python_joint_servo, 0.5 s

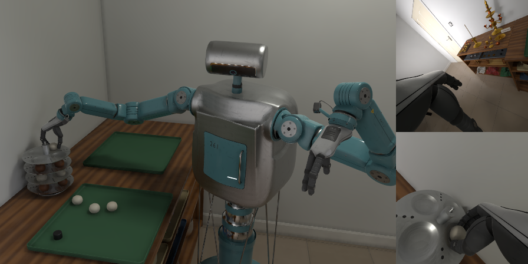R joints 28 64 8 80 35 -84 38, 467 -674 180, 0 0 -100, 57 -82 0, 32, tips 16 23 124, 21 71 125, 4 70 125. L joints 23 82 38 119 91 -107 25, 358 440 402, 0 0 -100, -100 0 0, 96, tips 15 12 123, 21 -106 124, 4 -106 125. Torso joints 279. Base. Camera 1150 709 841, -71 -59 -38, -65 76 2
right.servo_j([0.495, 1.112, 0.142, 1.400, 0.603, -1.458, 0.672])
right.gripper.move(0.032)
right.move_thumb(0.016, 0.023, 0.124)
right.move_index(0.021, 0.071, 0.125)
right.move_middle(0.004, 0.070, 0.125)
left.servo_j([0.409, 1.424, 0.664, 2.079, 1.585, -1.874, 0.436])
left.gripper.move(0.096)
left.move_thumb(0.015, 0.012, 0.123)
left.move_index(0.021, -0.106, 0.124)
left.move_middle(0.004, -0.106, 0.125)
torso.move(0.279)
base.move(0.000, 0.000, 0.000)

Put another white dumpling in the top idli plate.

right.servo_j([0.518, 1.123, 0.136, 1.403, 0.609, -1.478, 0.666])
right.gripper.move(0.040)
right.move_thumb(0.015, 0.019, 0.124)
right.move_index(0.021, 0.075, 0.125)
right.move_middle(0.004, 0.075, 0.125)
